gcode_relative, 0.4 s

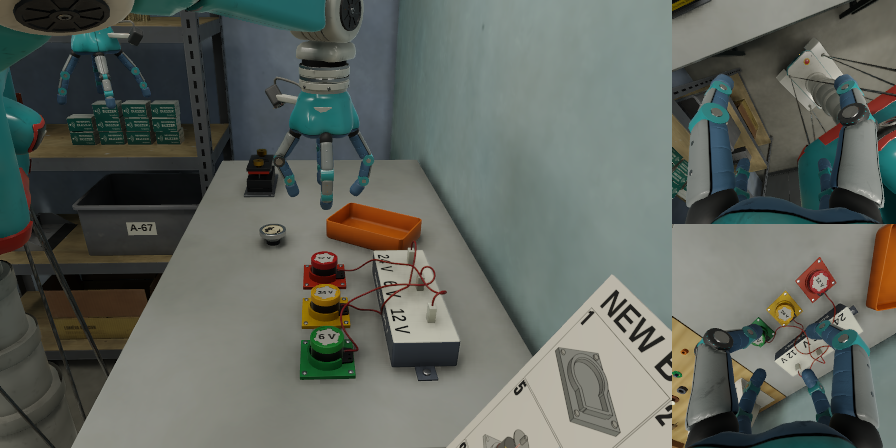R 476 -409 204, 0 0 -100, 91 -42 0, 66, tips 0 -39 123, 40 0 123, 0 40 123, -40 0 124. L 277 87 254, 0 0 -100, 0 -100 0, 126, tips 0 73 123, 73 0 123, 0 -73 123, -73 0 123. Base. Camera 194 -931 441, 45 78 -44, 87 -49 1

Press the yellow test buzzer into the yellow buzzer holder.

T1 G91 G1 X-0.1 Y0.4 Z-1.1 A0.0 B0.0 C0.0 S65.7
